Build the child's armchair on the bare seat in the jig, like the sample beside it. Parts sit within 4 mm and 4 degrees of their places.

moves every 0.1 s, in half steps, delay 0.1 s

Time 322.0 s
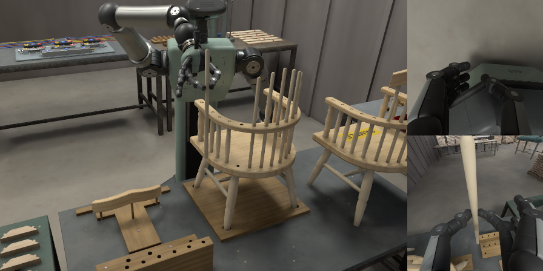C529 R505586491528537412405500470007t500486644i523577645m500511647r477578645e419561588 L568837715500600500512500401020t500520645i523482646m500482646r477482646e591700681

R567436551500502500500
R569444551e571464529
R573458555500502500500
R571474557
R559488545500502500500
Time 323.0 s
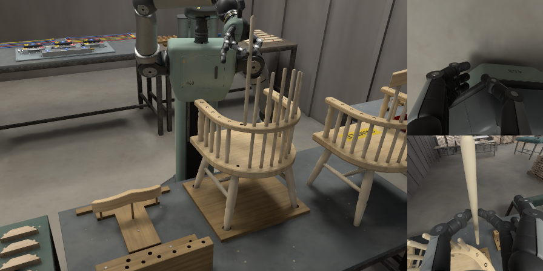C529 R535570512526538411404500472007t500486644i523577645m500511647r477578645e447550599 L568837715500600500512500401020t500520645i523482646m500482646r477482646e591700681

hold
hold
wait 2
R496498504
hold
hold
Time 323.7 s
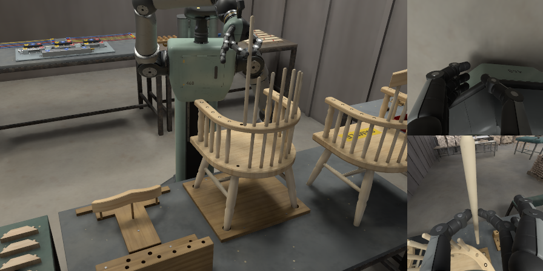C529 R535570512526538411404500472007t500486644i523577645m500511647r477578645e446550599 L568837715500600500512500401020t500520645i523482646m500482646r477482646e591700681

R496498502
R496500510
R493500526
R493500540
R493500546
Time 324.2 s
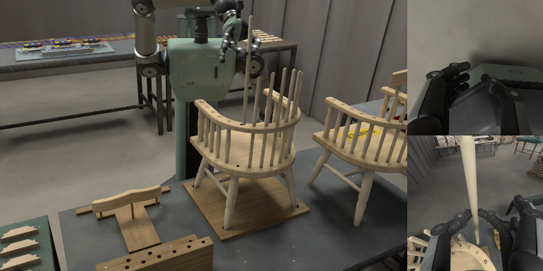C529 R534570516526538411404500472007t500486644i523577645m500511647r477578645e445549599 L568837715500600500512500401020t500520645i523482646m500482646r477482646e591700681

R493504538500502500500
R496508524
R498512510
R496512504
R496512502
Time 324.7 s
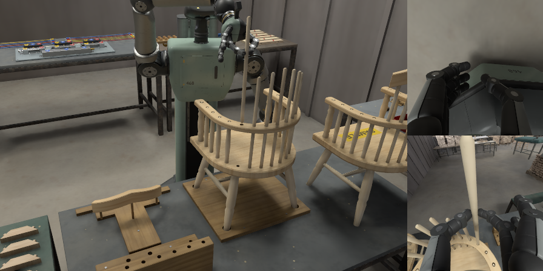C529 R534572522525538411404500473007t500486644i523577645m500511647r477578645e444548602 L568837715500600500512500401020t500520645i523482646m500482646r477482646e591700681

R496512502
R498508502
hold
hold
hold
R496516502
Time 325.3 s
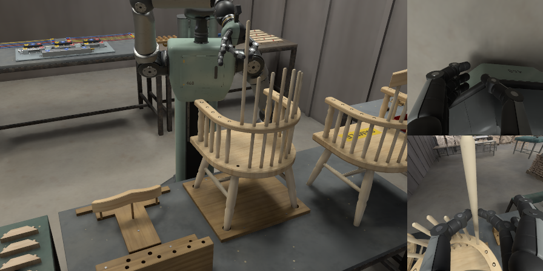C529 R534575522525538411404500473007t500486644i523577645m500511647r477578645e444548601 L568837715500600500512500401020t500520645i523482646m500482646r477482646e591700681

R498534504
R498556502
R500572502498500502500
R500584504e512514482
R502592504e516516480
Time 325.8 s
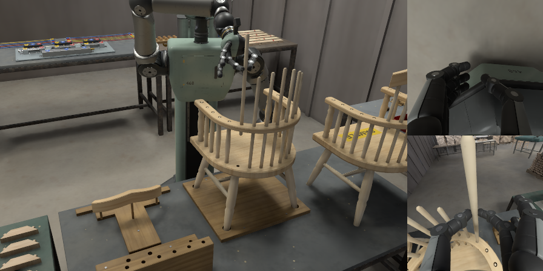C529 R534587522525538411404500473007t500486644i523577645m500511647r477578645e444550597 L568837715500600500512500401020t500520645i523482646m500482646r477482646e591700681

R500586504498500502500
R500578504
R500556504
R498536502
R496516504
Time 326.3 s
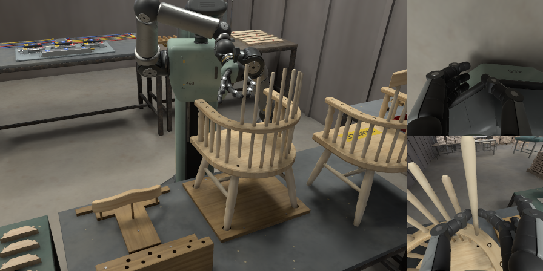C529 R535609523525537410404498473007t500486644i523577645m500511647r477578645e449555592 L568837715500600500512500401020t500520645i523482646m500482646r477482646e591700681

hold
R498498502
hold
hold
hold
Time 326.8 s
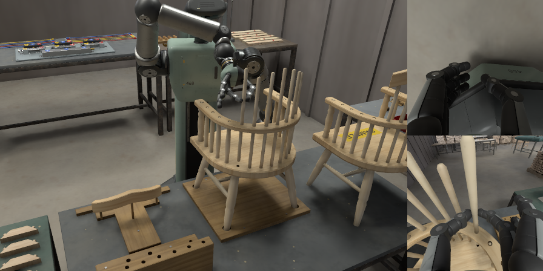C529 R535611523525537410404498473007t500486644i523577645m500511647r477578645e450556591 L568837715500600500512500401020t500520645i523482646m500482646r477482646e591700681

R498504500502500500500
R498510498504500500500
R498516500
R498520502
R498522502
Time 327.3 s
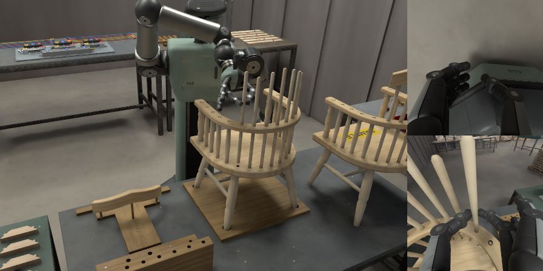C529 R535614522525539411404499473007t500486644i523577645m500511647r477578645e450557590 L568837715500600500512500401020t500520645i523482646m500482646r477482646e591700681

R498520502
hold
R496502502
hold
hold
R498506502
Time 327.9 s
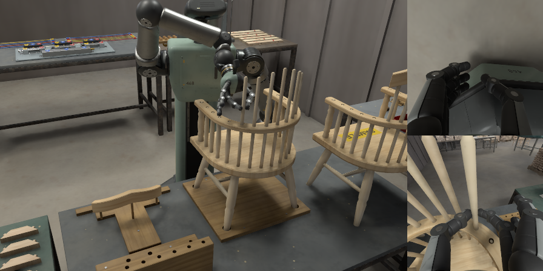C529 R535618522525539411404499473007t500486644i523577645m500511647r477578645e451558588 L568837715500600500512500401020t500520645i523482646m500482646r477482646e591700681

R498514502t500506498m500490496
R498516502t500502500m500496499
R498512502t500499500m500501500
hold
Rt500499500m500501500
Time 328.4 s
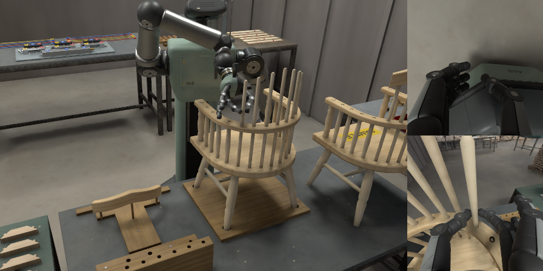C529 R535621522525539411404499473008t500485645i523577645m500512647r477578645e452559587 L568837715500600500512500401020t500520645i523482646m500482646r477482646e591700681

hold
Rt500497500i500502499m500503500r500502499
Rt500493500i500509495m500507500r500509496
R498498504i500517491r500516491
R494496516t500496500i500517490
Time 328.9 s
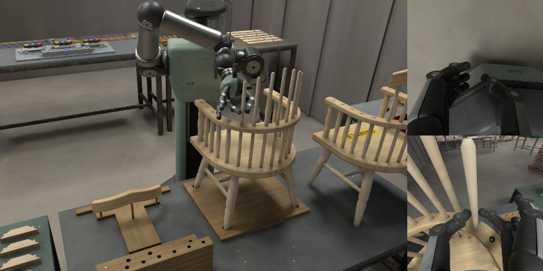C529 R535621522525539411404499473014t500483645i523579644m500515647r477580644e452559587 L568837715500600500512500401020t500520645i523482646m500482646r477482646e591700681

R491494530i500513492r500513491
R487490544i500510492r500509493e501474530
R483486556i500507494r500507495e505458552
R481480558i500505496r500505497e499460552
R483476554r500503498
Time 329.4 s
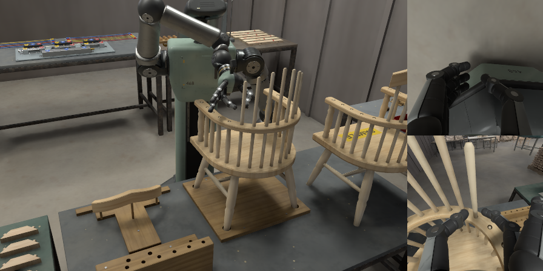C529 R533620529525539411404499473023t500479645i523598633m500520647r477597633e453554594 L568837715500600500512500401020t500520645i523482646m500482646r477482646e591700681

R485478540r500502498
R489484526
R494490514
R498496506
hold
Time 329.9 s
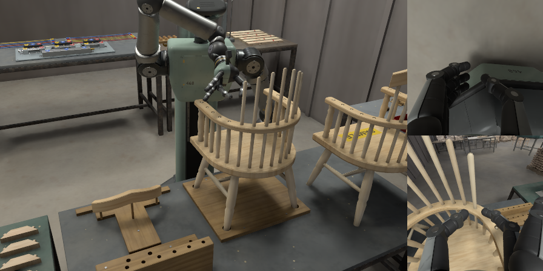C529 R530615540525539411404499473023t500479645i523602629m500520647r477602630e451549600 L568837715500600500512500401020t500520645i523482646m500482646r477482646e591700681

hold
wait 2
Rt500497501i500499500m500503500r500499501
Rt500484505i500492506m500516504r500492507
Rt500465505i500485511m500535504r500482513
Rt500455501i500477514m500540501r500476515
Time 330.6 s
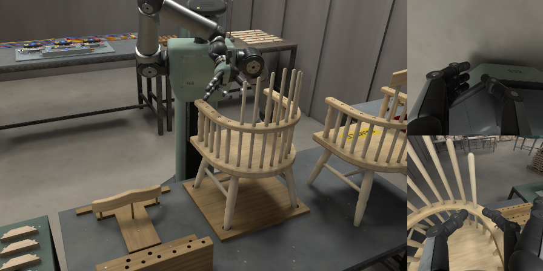C529 R530615540525539411404499473030t500476646i523600631m500523648r477601630e451549600 L568837715500600500512500401020t500520645i523482646m500482646r477482646e591700681

Rt500460497i500478512m500539496r500478512
Rm500526495
Rt500485496
Rt500490496
hold
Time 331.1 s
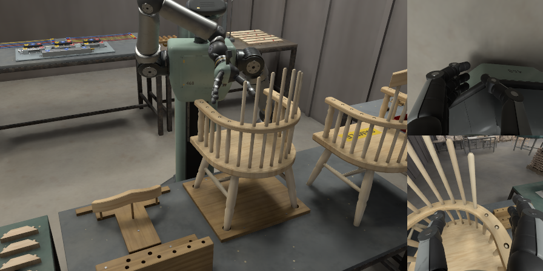C529 R530615540525539411404499473122t500431647i523575646m500570648r477576646e451549600 L568837715500600500512500401020t500520645i523482646m500482646r477482646e591700681

R492498500502502500500t500500498i500496500m500497499r500496500
R478498498506506498500t500506499i500492500m500493499r500492500e488494508
R460496493510512494500t500510500i500490500m500491500r500490500e478484522
R444494491516518492500t500511500i500489500m500490500r500489500e464486519
R432494489520522490500t500510500i500489500m500490500r500490500e452494505
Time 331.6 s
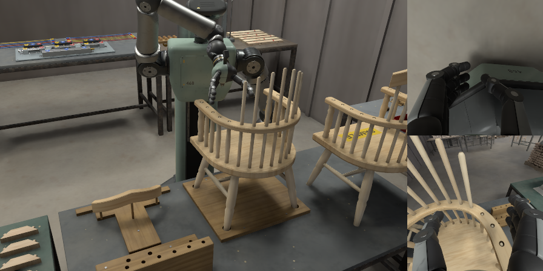C529 R526615539521542412403502477118t500431645i523567647m500567647r477567647e448547603 L568837715500600500512500401020t500520645i523482646m500482646r477482646e591700681

R424496485522524488500t500508500i500489500m500489500r500489500e444502497
R422498482522524490500t500507500i500489500m500488500r500489500
R422498484522526490500t500506500i500489500m500488500r500488500
R424504487524526488500t500506500i500488500m500488500r500488500
R424508487524526488500t500507500i500488500m500488500r500488500e454502507
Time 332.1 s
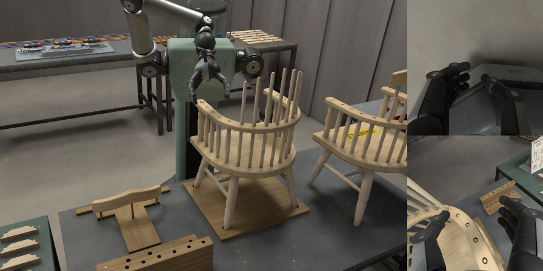C529 R506615535507558419401513501090t500442645i523551647m500551647r477551647e433548602 L568837715500600500512500401020t500520645i523482646m500482646r477482646e591700681

R426514487522526490500t500508500i500488500m500488500r500488500e464496515
R426518489522526490500t500510500i500488500m500488500r500488500e462506503
R428528489522526488500t500510500i500490500m500490500r500490500e458516489
R426536489524526488500t500511500i500495500m500495500r500495500
R428542491524524490500t500510500i500496500m500496500r500496500
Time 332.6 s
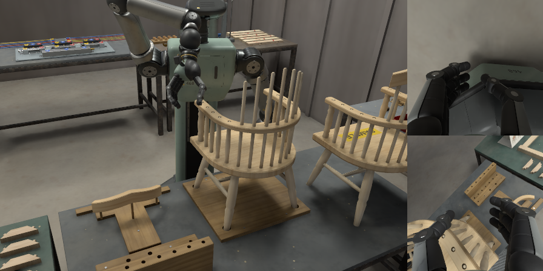C529 R485620531496575434406520529064t500453645i523534647m500534647r477534647e421550602 L568837715500600500512500401020t500520645i523482646m500482646r477482646e591700681

R430550493522524490500t500510500
R434560495522526490500t500510500
R434570497522526488500t500503500i500497500m500497500r500497500
R438576499522524488500i500499500m500499500r500499500e460538477
R438584501522524490500t500503500e464540477
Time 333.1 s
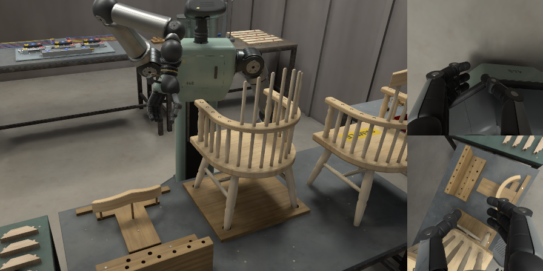C529 R467636529491588453418520554047t500465645i523530647m500530647r477530647e409559595 L568837715500600500512500401020t500520645i523482646m500482646r477482646e591700681

R442584501520524490500i500501500m500501500r500501500e466544475
R444584501520522490500
R444584501520522490500
R442586501520522490500
R442584501520522490500t500501499
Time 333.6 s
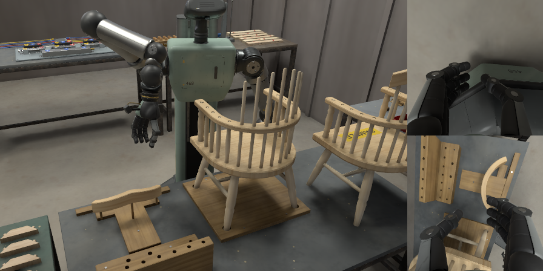C529 R451660529492596475434514574045t500467646i523530647m500530647r477530647e399572589 L568837715500600500512500401020t500520645i523482646m500482646r477482646e591700681

R442584501520522490500
R446582501518522492500
R450574501516520492500
R458562501514516492500
R468546501512512494500e482544490
